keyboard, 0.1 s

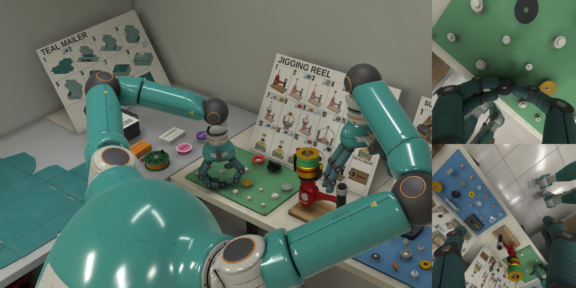R 246 899 1307, 0 100 1, -97 0 -24, 126, tips 0 -75 146, 12 74 147, -12 74 147. L -71 1145 1669, 1 100 -1, 100 -1 2, 19, tips 0 21 130, 12 -15 131, -12 -16 131. Base. Camera 1153, -4 52 85, 100 8 0

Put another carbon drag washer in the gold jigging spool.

L> r6 x15
